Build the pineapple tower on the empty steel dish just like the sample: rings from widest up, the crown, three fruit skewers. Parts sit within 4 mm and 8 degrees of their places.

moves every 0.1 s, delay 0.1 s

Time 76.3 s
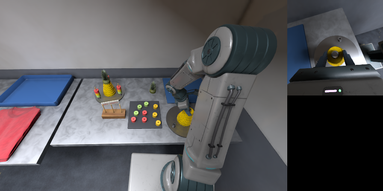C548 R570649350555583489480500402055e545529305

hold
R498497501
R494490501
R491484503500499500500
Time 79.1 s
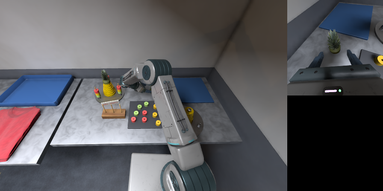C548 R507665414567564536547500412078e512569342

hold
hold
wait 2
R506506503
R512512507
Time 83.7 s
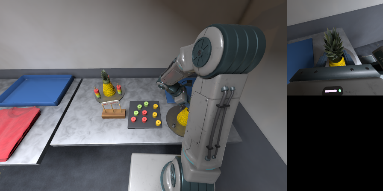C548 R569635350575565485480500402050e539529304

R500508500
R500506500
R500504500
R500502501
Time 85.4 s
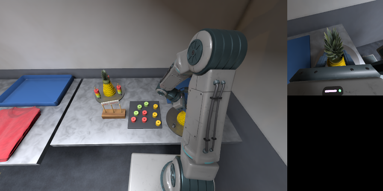C548 R569645350575564485480500402050e540533313

R500500500500500500500
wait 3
R500500500500500500520
hold
hold
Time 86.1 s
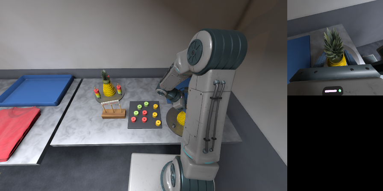C548 R569645350575564485480500402070e540533312

hold
R498498501
R492494502
R484488503
R479480504
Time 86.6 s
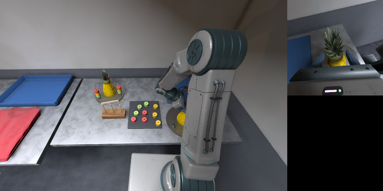C548 R567644351575564485480500402070e539533312

R477478504500500501500
R477482503500501503500
R472490503501502505460
R459495504502502508500
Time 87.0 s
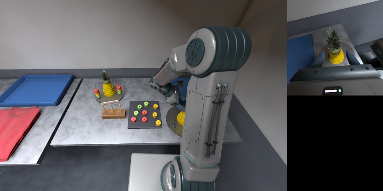C548 R558636352573566484479500402067e537531308

R447498505502502511500
R440499506502503512500
R439499506503504513500
R438500506504503513500
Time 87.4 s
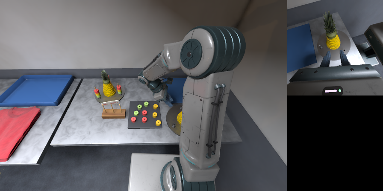C548 R533635354560578484475500403030e532530307

R439499505504503513500
R439499506503503513500
R439499506503503513500
R439500506504503512500
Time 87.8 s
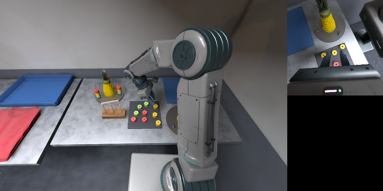C548 R511634356547587486472500404030e529531308

R438500506504503512500
R438499506504503513500
R438499506505503513500e490508510
R439499506505503513500
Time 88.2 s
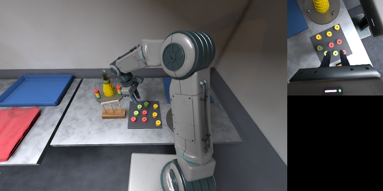C548 R486634358531595489468500405030e524534311

R442502506504503512500
R450509505504503511500
R463515504503502508500
R480518503502501505500
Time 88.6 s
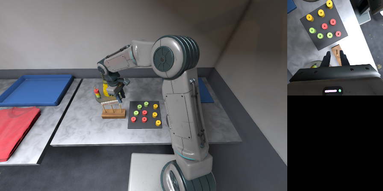C548 R464636360515599494464500407030e518538315

R493516502
R500511500
R501506500
hold
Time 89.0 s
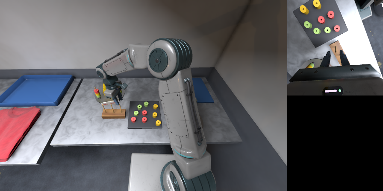C548 R460641360513599494463500407030e516541318

hold
R500500500
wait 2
R500504500
R499510499
R499517499
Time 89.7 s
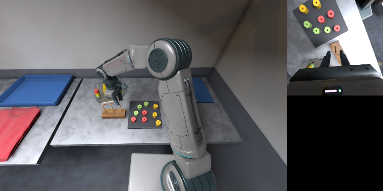C548 R460642361513599495463500407030e515541319

R499521500
R500520500
R500516500
R500511499
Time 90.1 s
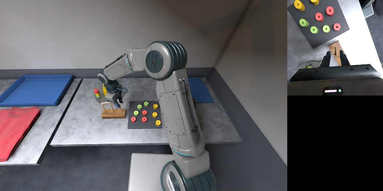C548 R460650360513599494463499407030e514544321

hold
R501502500
R500500501500500500470
hold
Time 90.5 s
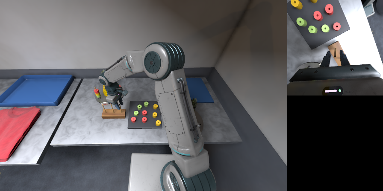C548 R460653360513599495463500407030e513545322

R500500500
hold
hold
hold
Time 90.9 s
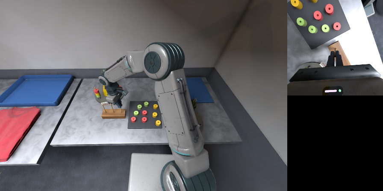C548 R460653360513599495463500407004e513545323

R500492500
R500484500
R500476500
R503474499
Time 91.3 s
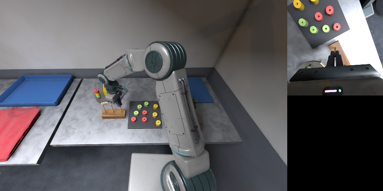C548 R460649360513599495463500407004e514544321

R511477497
R523483494
R538489490
R548493487
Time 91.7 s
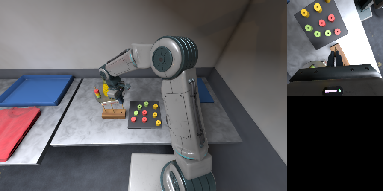C548 R466640359513599495463500407004e518538316

R553495486
R554496486
R555496486
R555496485
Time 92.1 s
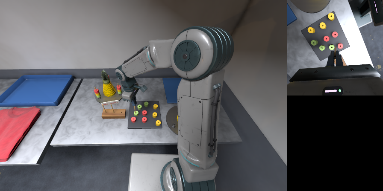C548 R487638353512599495463500407004e528530305

R554496485
R553496486
R554495486
R554495485
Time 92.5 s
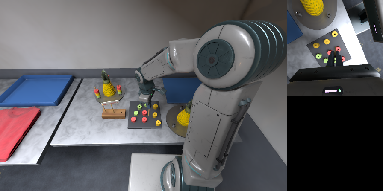C548 R509637348512599495463500407004e535524292

R554496485
R553496486
R553497486
R551498487
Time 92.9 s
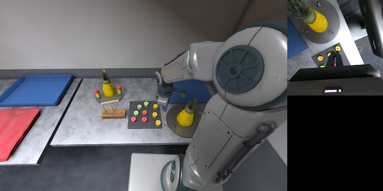C548 R531635342512599495463500407004e538521280

R543504489
R533509491
R519513495
R508513498
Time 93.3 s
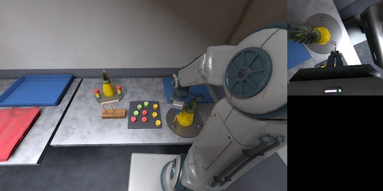C548 R547637338513599495463500407004e539520275

R501511500
R499508501
R500506500
R500504500
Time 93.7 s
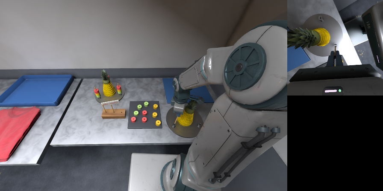C548 R548641338513599495463500407004e541521278

R500502500
hold
hold
R500504499
R500508499
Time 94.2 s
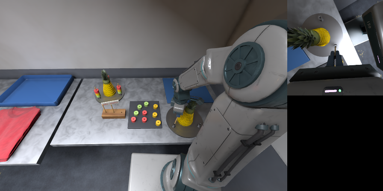C548 R548642338513599495463500407004e541521279

R500510499
R500510500
R500511500
R500513500
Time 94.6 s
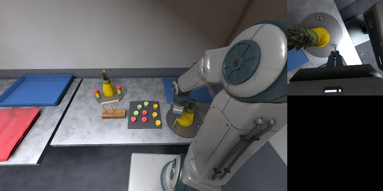C548 R548646338513599495463500407004e542521282

R500513500
R500511500
R500506500
hold
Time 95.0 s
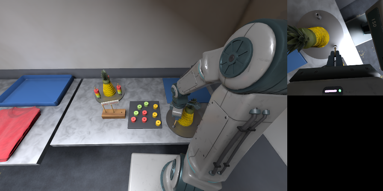C548 R548651338513599495463500407004e544523287

hold
R500501500500500500517
hold
hold
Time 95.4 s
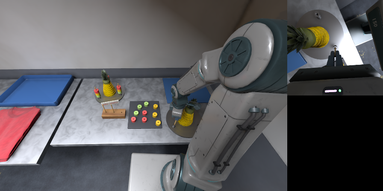C548 R548651338513599495463500407004e544523287

hold
R500495500
R500487500
R500481501
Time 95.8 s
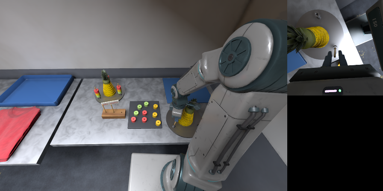C548 R548651338513599495463500407021e544523287

R498480502
R492486508499498498522
R482495518498496496500
R472505528497494493500
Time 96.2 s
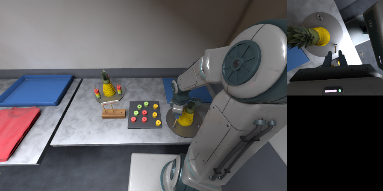C548 R547644339514599495464500407024e541521282

R465510536497492491500e500514548
R461512538497491491500
R461512539498491491500
R461512539498491490500
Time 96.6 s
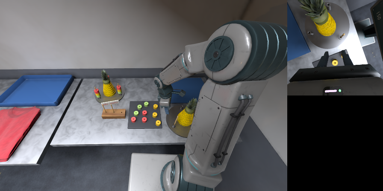C548 R534647352525596493474499403043e541527299

R460512539499491490500
R461513539499491490500
R462513538499491491500
R464516535499491491500
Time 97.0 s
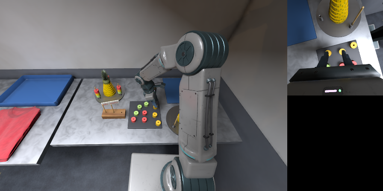C548 R517652367539592494486500401043e532537318

R469521530500492492500
R479523521501495494500
R490521511
R497515504500499500500
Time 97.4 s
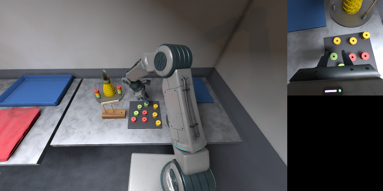C548 R505660379550587498496500400043e521551331

R500510501
R500505500
hold
hold
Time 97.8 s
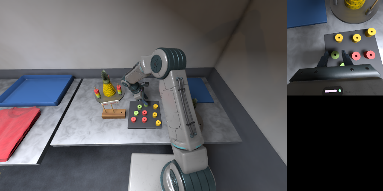C548 R504665381550587498497499400043e519554333

hold
R501507500
R501515501
R501521501
